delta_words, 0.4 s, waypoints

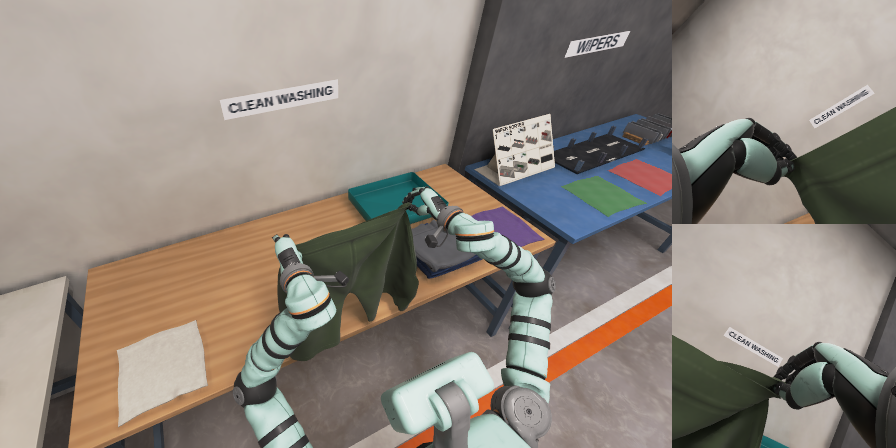R 178 536 693, -50 64 58, -12 -72 69, 0, tips 13 39 101, 19 47 105, 3 47 103. L -120 537 543, -18 64 74, 47 72 -51, 0, tips 11 -39 102, 18 -45 105, 3 -46 104. Base. Camera 1064, -1 65 76, 100 2 0

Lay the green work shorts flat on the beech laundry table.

R right 6 down 80 near 64 ccw 1 tipright 4 open 1t503522487i497481491m501494497 L right 7 down 79 near 66 tipnear 3 tipleft 2t507474485i497520489m501510495 B500500500
